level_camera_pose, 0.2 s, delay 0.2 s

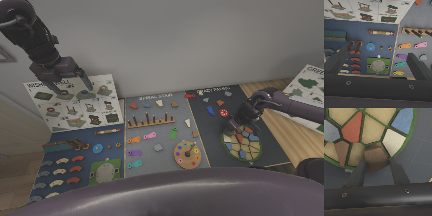R 378 653 290, 0 100 0, -88 0 -48, 44. L -338 358 328, 0 100 0, 99 0 14, 110. Base. Head -8 56. Camera 704, 0 83 56, 100 0 0
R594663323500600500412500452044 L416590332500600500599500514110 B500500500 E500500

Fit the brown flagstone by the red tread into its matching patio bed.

R594667323500600500412500452036 L416589332500600500599500514110
